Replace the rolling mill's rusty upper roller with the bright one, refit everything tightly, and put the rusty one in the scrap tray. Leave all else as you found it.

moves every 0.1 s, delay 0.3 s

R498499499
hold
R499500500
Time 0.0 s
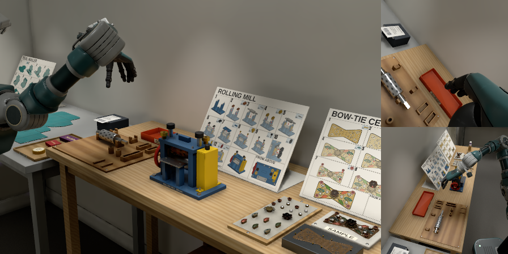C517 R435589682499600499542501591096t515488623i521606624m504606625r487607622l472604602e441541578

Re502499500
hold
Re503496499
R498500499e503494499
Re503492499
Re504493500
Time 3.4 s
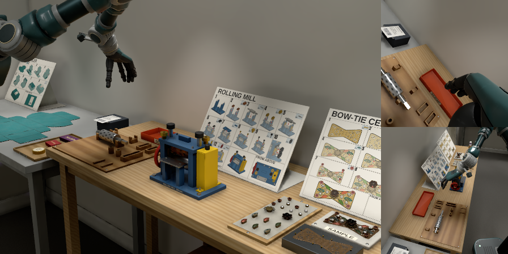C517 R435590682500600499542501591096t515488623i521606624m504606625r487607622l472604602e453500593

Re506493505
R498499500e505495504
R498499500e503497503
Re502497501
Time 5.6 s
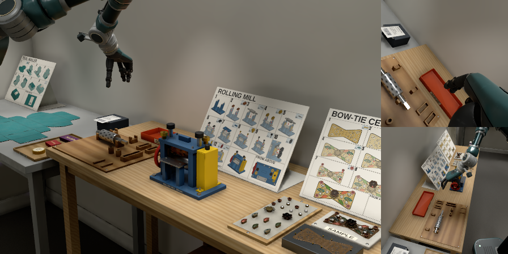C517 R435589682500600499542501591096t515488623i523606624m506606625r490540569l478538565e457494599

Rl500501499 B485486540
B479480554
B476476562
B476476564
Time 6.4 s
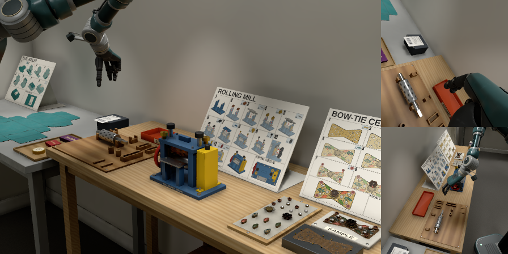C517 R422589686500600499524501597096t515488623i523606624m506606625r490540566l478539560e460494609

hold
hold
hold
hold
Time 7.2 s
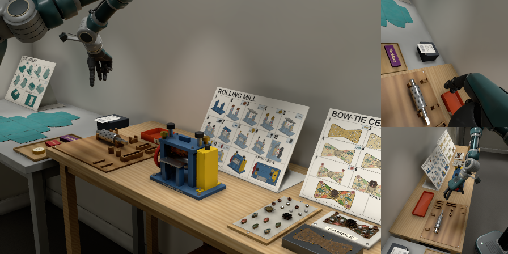C517 R415589688500600499514501599096t515488623i523606624m506606625r490540566l478539560e460494615

R513483513506501497500e509510485
R523474517509502496500e513514476
R533466519511503494500e515519470
R542458519512504492500e515524467
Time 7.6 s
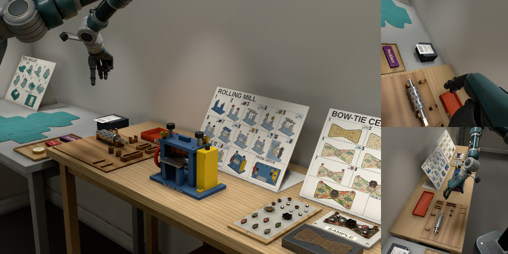C517 R417588689501600501514499599096t515488623i523606624m506606625r490540566l478539560e461494614

R551454515512506491500e515531463
R559452508512508490500e513536461
R565453499510510490500e510538461
R567457490508511491500e506540465
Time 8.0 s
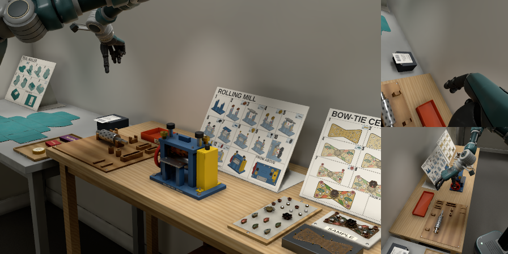C517 R431574698509598515517483597096t515488623i523606624m506606625r490540566l478539560e467502602

R566464482506512493500
R563473476504512495500
R556481472503511496500
R546488472501509497500e496533479
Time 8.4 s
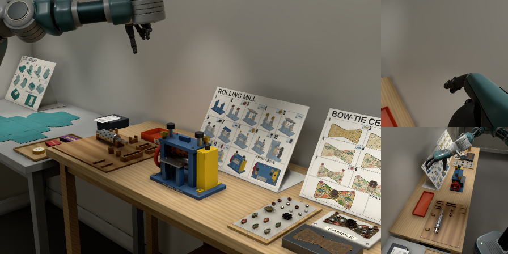C517 R459554699525593527526466590096t515488623i523606624m506606625r490540566l478539560e471517586

R534494475500507499500e495526486
R523497481500506499500e496519490
R511498490
R503500496
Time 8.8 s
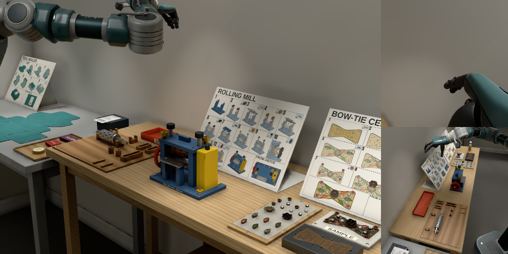C517 R484546689534590527538461584096t515488623i523606624m506606625r490540566l478539560e470534576

R499499499
hold
hold
hold
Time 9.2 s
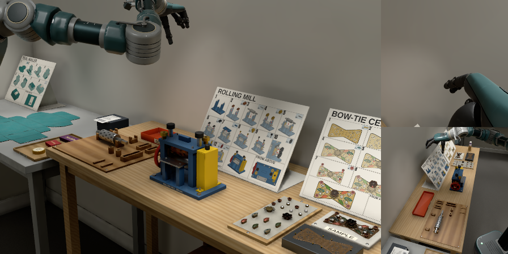C517 R491545683536590525542461582096t515488623i523606624m506606625r490540566l478539560e469539573

hold
R497499498
R497498498
R497498498
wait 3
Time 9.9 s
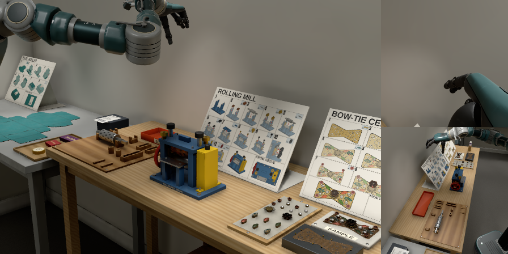C517 R491545683536590525542461582096t515488623i523606624m506606625r490540566l478539560e469539573

R500499498
R504499494500501500500
R513500487499503501500
R523502477499505501500
R533507465499507502500
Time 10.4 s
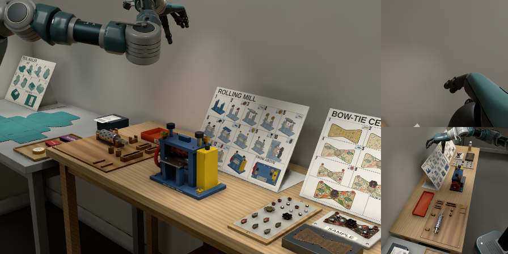C517 R491545683536590525542461582096t515488623i523606624m506606625r490540566l478539560e469539573

R539512455498509503500
R541520445496509504500e483541486
R539529437495509506500e478546487
R535540431495509508500e473547488
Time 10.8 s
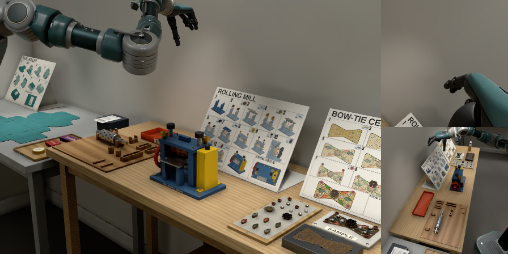C517 R500546674536591521548462579096t515488623i523606624m506606625r490540566l478539560e467547569

R527549427494508510500e470545489
R517557427494506512500e468543491
R508560431494505512500e467540495
R499560438495503512500e468534497
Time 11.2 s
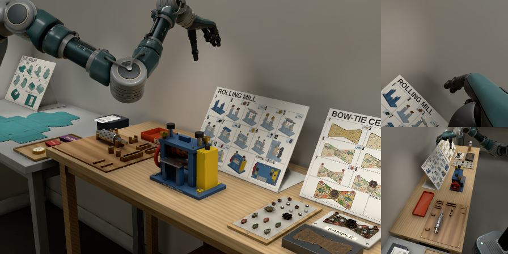C517 R517558648530595512561472574096t515488623i523606624m506606625r490540566l478539560e458566563

R492555448496502512500e471528499
R488547459497501510500e475522501
R488536470498500508500e481516501
R491523481499500505500e489509501
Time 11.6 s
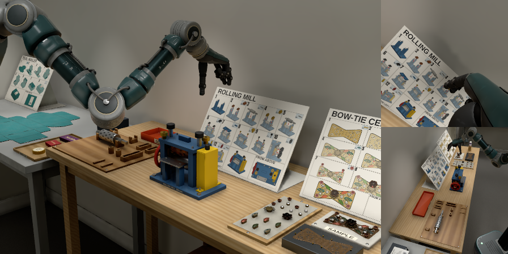C517 R521584618513599503569489571096t515488623i523606624m506606625r490540566l478539560e443583560

R495511492
R498503498499500501500
hold
hold
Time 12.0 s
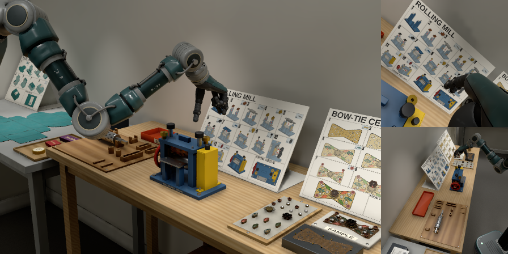C517 R517600604501600501570499571096t515488623i523606624m506606625r490540566l478539560e434591560

hold
hold
hold
R499499502
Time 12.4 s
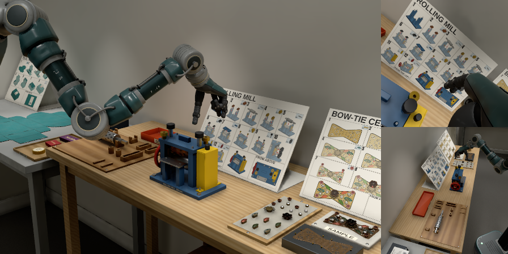C517 R516601604499600500570500571096t515488623i523606624m506606625r490540566l478539560e434591560

hold
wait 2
R499509501t500503501i500494501m500497500
R499521502500500499500t500509501i500488501m500491500
R499535503t500512501i500488501m500488500
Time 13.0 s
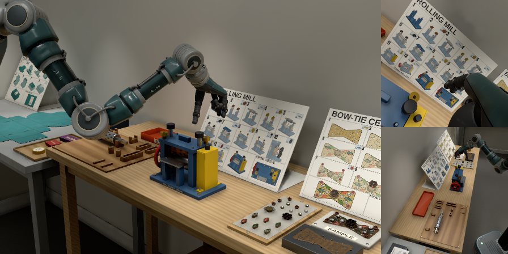C517 R517601604500600500570500571096t515488623i523606624m506606625r490540566l478539560e434591560

R500543503t500508500i501495500m500489500
R500545503t500504500i501497500m500495500
R500541502499500499500t500506501i500497500m500498500
R499534501t500518500i499491500m500492499r500501498l501500498
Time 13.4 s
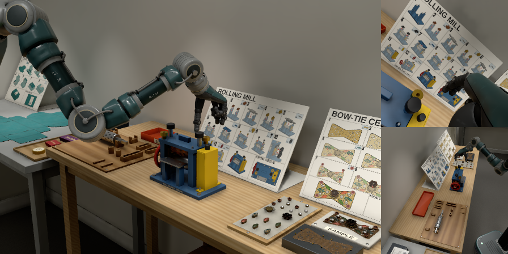C517 R517609605500600500570500571084t515497624i523594626m506598625r490540566l478539560e431593561

R499525501t500505500i500499500m500497500r500501500l500500499
R498514500t500495499i500503500m500501500r500500501l500499500
Rt500490500l500500501
Rt500494500
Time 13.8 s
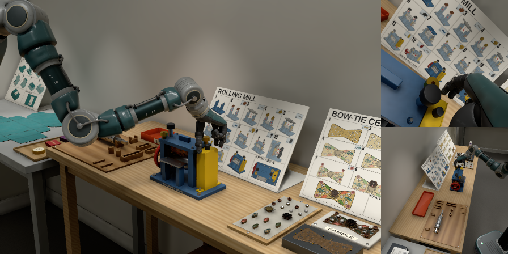C517 R517626606501600499570500571067t515507625i523588626m506590625r490540565l479539559e426597563

R499499500t500499500
Rt500502500i500498500m500497500
Rt500504500i500496500m500495500
Rt500504500m500495500
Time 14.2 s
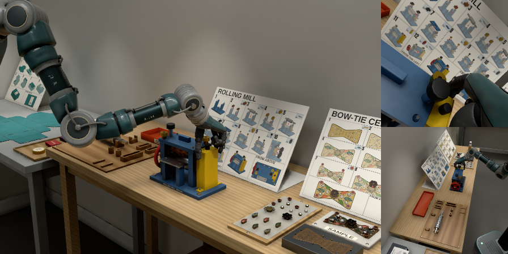C517 R517630606501600499570500571075t515501625i524591626m506591625r490540566l479539560e425598563

Rt500504500i500496500m500495500
Rt500504500i500496500m500495500
Rt500504500i500496500m500495500
Rt500504500i500496500m500501500
Rt500499500i500496500
